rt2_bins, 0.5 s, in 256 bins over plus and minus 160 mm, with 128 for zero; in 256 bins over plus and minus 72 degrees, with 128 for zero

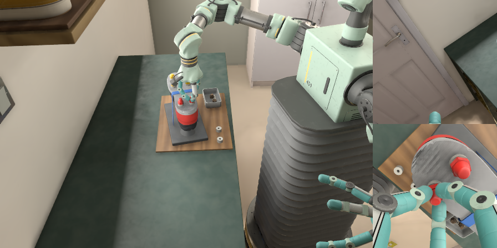R 507 -183 224, 0 0 -100, 14 -99 0, 10, tips 0 -12 146, 13 2 146, -8 11 146. L 359 478 370, 89 -45 -7, -45 -89 -2, 142, tips 0 82 147, 71 -41 147, -71 -41 147. Base. Camera 679 778 927, -11 -75 -65, -98 20 -6

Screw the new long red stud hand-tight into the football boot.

0 128 128 127 128 128 23 255 128 129 128 128 126 127 129 130 127 128 128 128 128 128 128 0 128 128 128 128 128 128 128 128 128 128 128 128
